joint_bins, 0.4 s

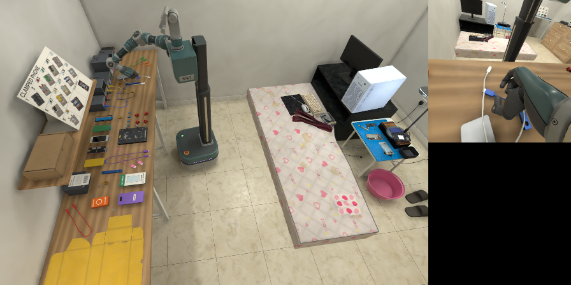R joints 81 50 -115 61 -65 105 51, 420 -400 37, -29 -29 -91, -80 60 7, 11, tips 17 28 106, 18 66 108, 7 43 75, -10 40 66, -21 39 59. Torso joints 702. Base. Camera 194 1417 1305, -15 -58 -80, -96 27 -1

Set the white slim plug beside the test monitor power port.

127 161 140 142 162 114 181 25 128 129 128 128 127 128 127 128 128 128 128 128 128 128 128 128 128 128 128
